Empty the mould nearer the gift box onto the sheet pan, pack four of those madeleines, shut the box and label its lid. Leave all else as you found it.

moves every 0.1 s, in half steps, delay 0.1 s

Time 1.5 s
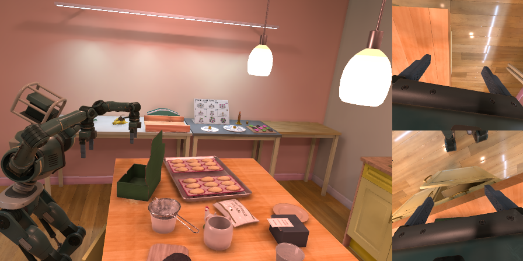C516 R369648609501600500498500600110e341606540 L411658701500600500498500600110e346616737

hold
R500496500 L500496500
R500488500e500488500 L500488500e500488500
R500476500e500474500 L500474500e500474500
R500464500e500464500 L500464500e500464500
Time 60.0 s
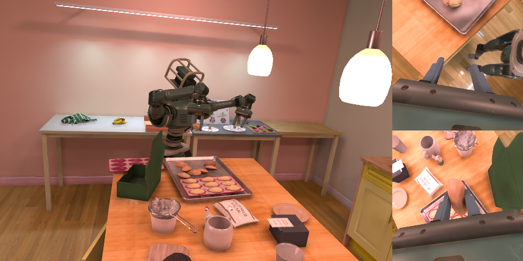C516 R506599593494582443401503514029e449579661 L581631741463584460427500569057e596604835

R403476473489538478500
R398486494492538474500
R395494508495536472500
R394500513498536472500
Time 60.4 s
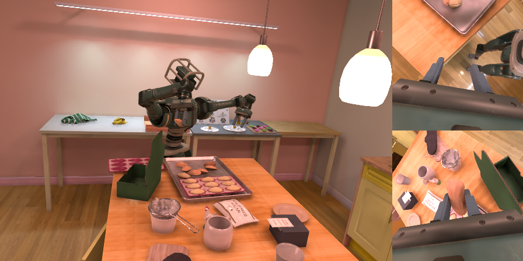C516 R485594588492579439412523541029e435580661 L581631741462584460427500569057e596604835

R396502515496536473500
R397502514496536473500
R397500514498536472500
R396500515498536472500
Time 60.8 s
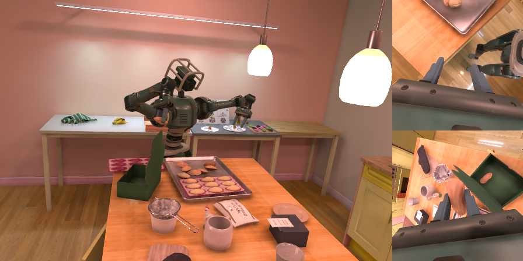C516 R462594591493579439433542561029e415588663 L581631741462584460427500569057e596604835

R396502515498536472500
R399516513500538473500
R408534511506540474500
R433564506517538478500
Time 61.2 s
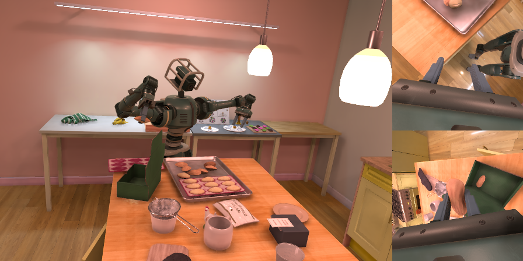C516 R439596594493580440463553576029e402600666 L581631741462584460427500569057e596604835

R460590499525532483500
R487604495530526486500
R503606493531520488500
R508606494532518490500
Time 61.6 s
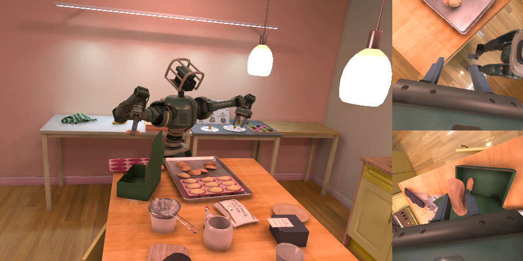C516 R432616594492591459489540591029e398608667 L581631741463584460427500569057e596604835

R511606495532518490500
R513606494532516490500
R511606492530516491500
R511602492529516489500e532490480
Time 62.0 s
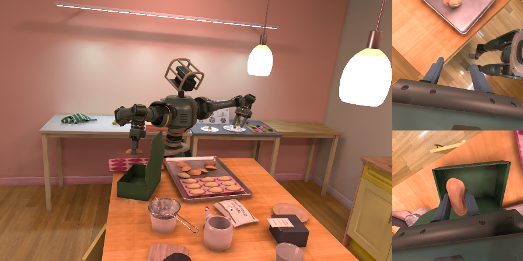C516 R434640592495598483503517599029e401608665 L581631741463584460427500569057e596604835

R511594495527516490500
R505556497517510493500
R502520499
hold
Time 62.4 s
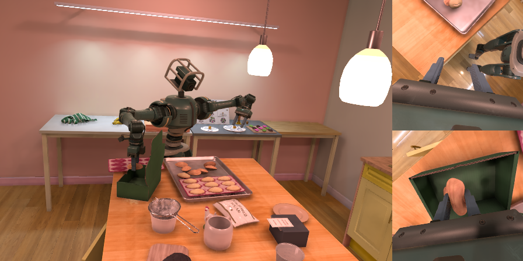C516 R436657591500600500513500599029e408607661 L581631741463584460427500569057e596604835

hold
hold
R498544497
R495586493
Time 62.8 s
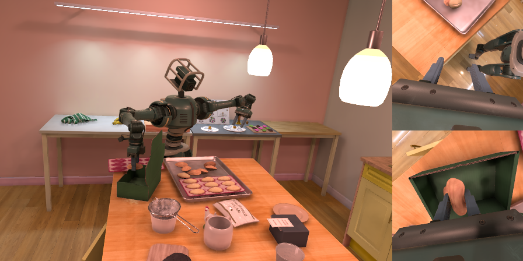C516 R436657591501600499513500599029e408607661 L581631741463584460427500569057e596604835

R495600493
R498588497
R499570498
R500552500500500500524
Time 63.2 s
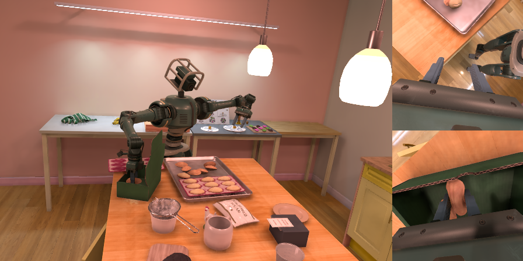C516 R435678590500600500513500599029e409612660 L581631741463584460427500569057e596604835

R500528500
hold
hold
hold
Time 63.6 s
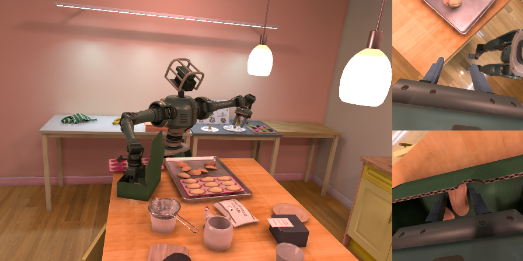C516 R435683590500600500513500599053e410614659 L581631741463584460427500569057e596604835

hold
hold
hold
R500456500
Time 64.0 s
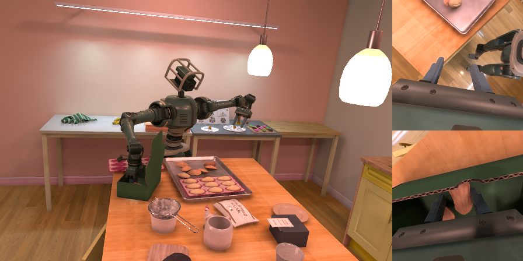C516 R435683590500600500513500599053e410614659 L581631741463584460427500569057e596604835

R500410500500500500505
R502394503
R502396506
R500398507495496503500
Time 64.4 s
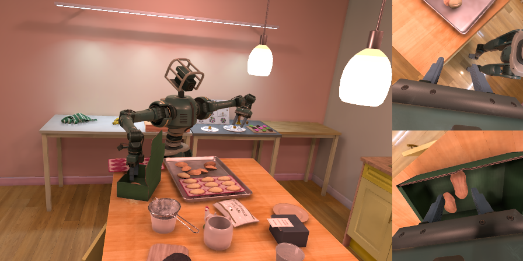C516 R435665590501600500513500599058e408611660 L581631741463584460427500569057e596604835

R499398508487490506500
R494398509479484508500
R489398508471478511500
R487398506470476514500
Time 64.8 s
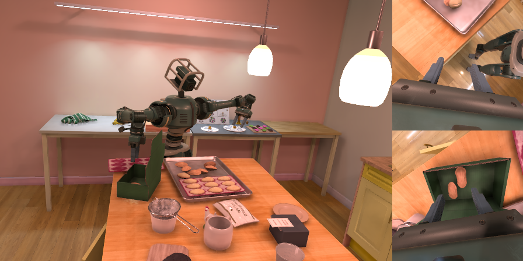C516 R434642592496599487503513599058e404608663 L581631741462584460427500569057e596604835

R489398505470478514500
R490396507469478512500
R490394507468476513500
R493396507469474515500
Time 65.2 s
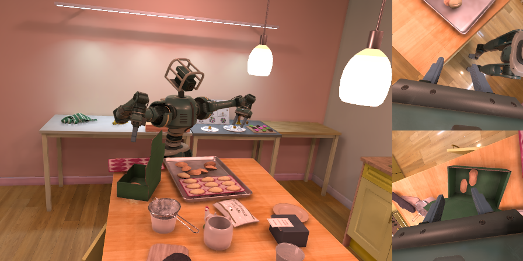C516 R432618594492592462484536592058e399608666 L581631741462584460427500569057e596604835

R499398506470470516500
R517410503475464520500e504472502
R536432499483462524500e510464500
R553458495492458527500e520466493
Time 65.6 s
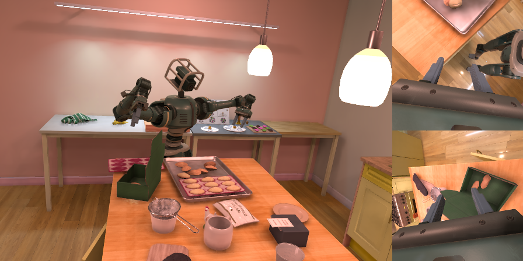C516 R433598595492581442457550575058e399605667 L581631741463584460427500569057e596604835

R565486491500458532500e528470488
R570498488503458532500
R571500489505458531500
R572500491505458531500
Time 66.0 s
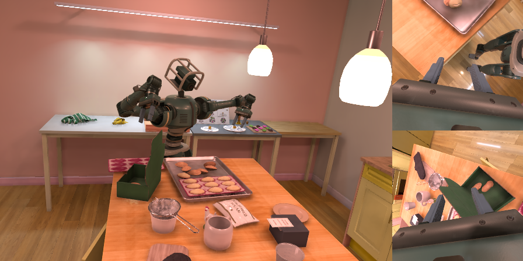C516 R447594593492579439425536556058e405598665 L581631741463584460427500569057e596604835

R572500491505458531500
R571500489505458531500
R569500490505460531500
R569500490505460531500
